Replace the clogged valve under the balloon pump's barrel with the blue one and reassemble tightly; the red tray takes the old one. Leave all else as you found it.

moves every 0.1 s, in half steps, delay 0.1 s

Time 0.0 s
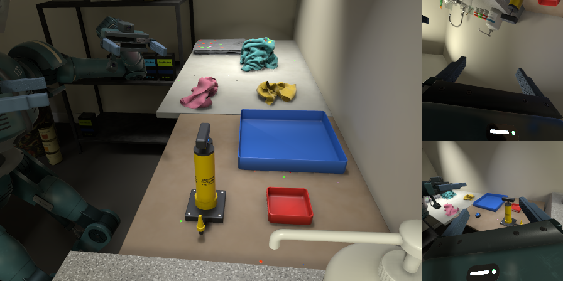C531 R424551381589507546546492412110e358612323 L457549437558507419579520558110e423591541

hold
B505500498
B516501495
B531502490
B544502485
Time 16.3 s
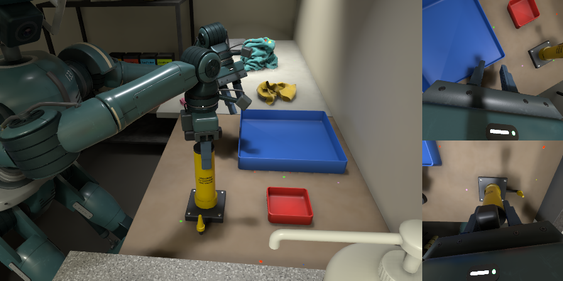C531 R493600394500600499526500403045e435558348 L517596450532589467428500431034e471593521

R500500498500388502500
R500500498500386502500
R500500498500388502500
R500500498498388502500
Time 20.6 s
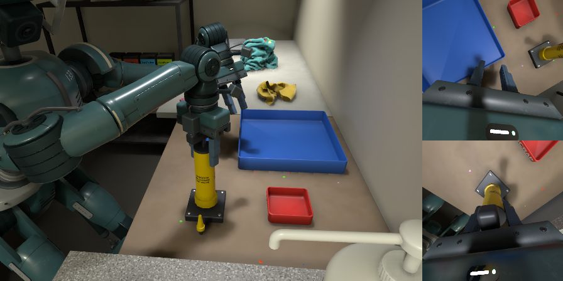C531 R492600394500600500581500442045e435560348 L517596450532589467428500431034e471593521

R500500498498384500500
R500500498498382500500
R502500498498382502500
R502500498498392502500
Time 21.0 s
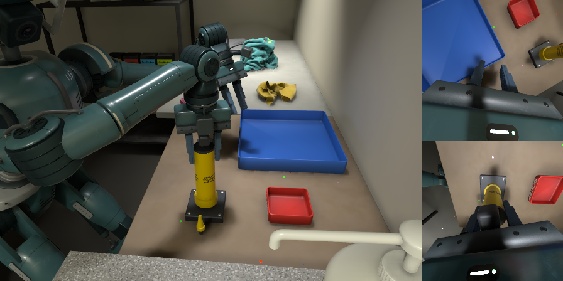C531 R492600394500600500596500527045e436561348 L517596450532589467428500431034e471593521

R502500498498432500500
hold
hold
R502500498498500500500
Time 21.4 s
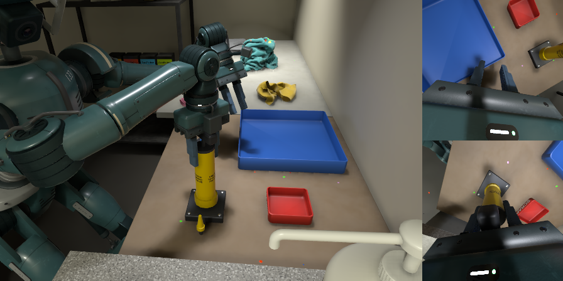C531 R492600394500600500577500563045e436562348 L517596450532589467428500431034e471593521

hold
R500500500500500500500
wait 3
R502500498500514500540e500490502
R502500498500532500540e498480502
R500500498500566500540
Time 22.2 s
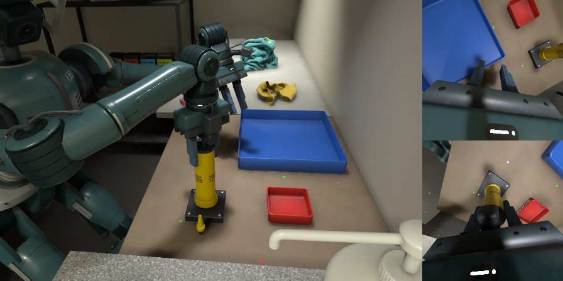C531 R492600394500600500580500561049e436561348 L517596450532589467428500431034e471593521

R500500500500598500533
R500500500500614500500
R500500500500616500500
R500500500500618500500
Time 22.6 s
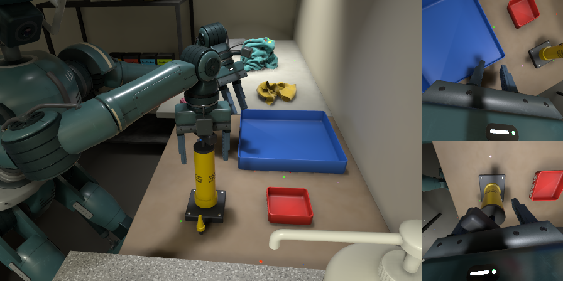C531 R493600394500600499600500499085e435559348 L517596450532589467428500431034e471593521

R500500500500616498500
R500500502500616498500
R500500500500616500500e496484502
R500500500500618500500
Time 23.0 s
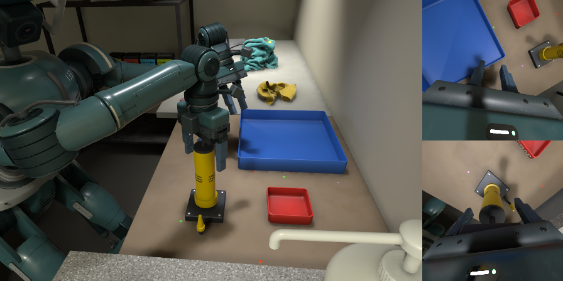C531 R493600394500600499562500422091e435557348 L517596450532589467428500431034e471593521

R500500500500618498460
R500500500500616498460
R500500500500616500460
R500500500500616500460
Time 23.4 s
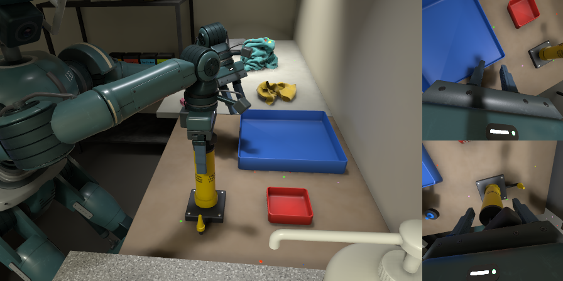C531 R493600394500600499478499403079e434554348 L517596450532589467428500431034e471593521

R500500500500604500460
R500500500500548500460
R500500500500486500460
R500500500500432500460
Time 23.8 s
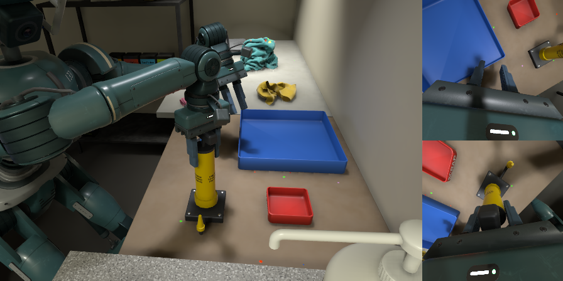C531 R493599394500600499422499437046e433553349 L517596450532589467428500431034e471593521

R500500500500398500490
R500500500500386500490
R500500500500384502490
R500500500500384502500
